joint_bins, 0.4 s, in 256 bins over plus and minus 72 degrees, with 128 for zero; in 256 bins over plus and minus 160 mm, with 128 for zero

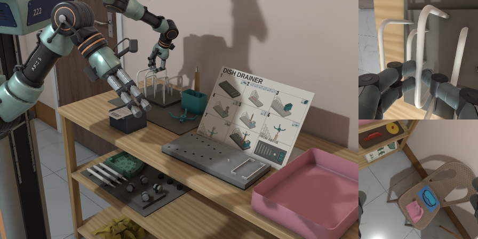R joints 8 14 136 7 -103 62, 506 -286 1231, 65 -9 -75, 41 -79 45, 126, tips 0 -75 146, 12 74 147, -12 74 147. L joints -8 58 36 49 -67 113, 125 791 931, -39 20 -90, 81 -40 -44, 3, tips 0 11 145, 12 -9 147, -12 -9 147. Torso joints 930. Base. Camera 843 -1049 1606, -27 86 -43, 95 31 1

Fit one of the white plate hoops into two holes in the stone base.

128 128 128 128 128 128 255 128 128 128 128 128 128 128 128 128 104 143 150 149 124 139 0 128 128 128 128 128 128 128 128 128 128 128 128 128
